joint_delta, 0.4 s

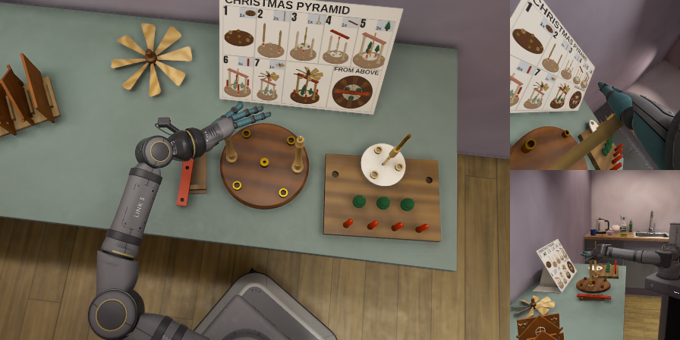R joints -23 86 -93 88 30 56 66, 404 -368 179, -20 -42 -88, -38 -80 47, 25, tips 47 87 63, 23 120 81, 4 129 86. Torso joints 593. Base. Camera 124 -114 1192, 18 -20 -96, -76 -65 -1

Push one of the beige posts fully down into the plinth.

R500515514503506492514499t500500500i499500500m500500500
